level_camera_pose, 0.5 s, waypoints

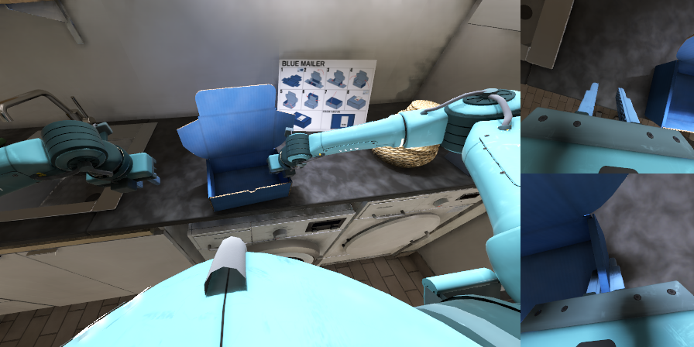R 68 454 438, -13 87 48, 97 1 24, 9. L -301 355 299, -10 90 42, 97 -1 24, 33. Base. Head -8 47. Camera 479, 0 73 68, 100 0 0
R517613359487587548597501524009 L425589325490590542597499524033 B500500500 E500500

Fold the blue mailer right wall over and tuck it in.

R540614363488587548597501522000 L424589324 E499499
